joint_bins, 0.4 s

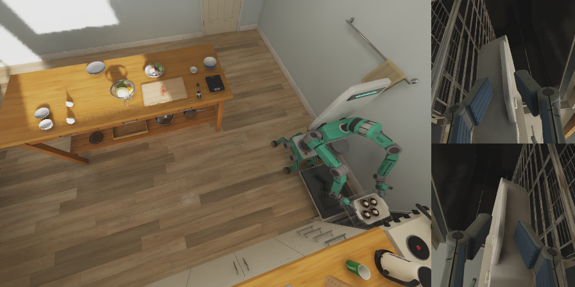R joints 99 -10 6 65 -21 55 -83, 778 -57 619, 88 47 -3, -3 -2 -100, 27. L joints 95 30 29 65 -68 47 -79, 778 318 618, 88 -46 -4, 3 -2 100, 27. Torso joints 16. Base. Camera 298 -1396 2128, -35 14 -93, 28 96 4

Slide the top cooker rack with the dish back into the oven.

170 133 135 207 147 127 116 73 172 157 108 200 155 103 91 73 127 128 128 128
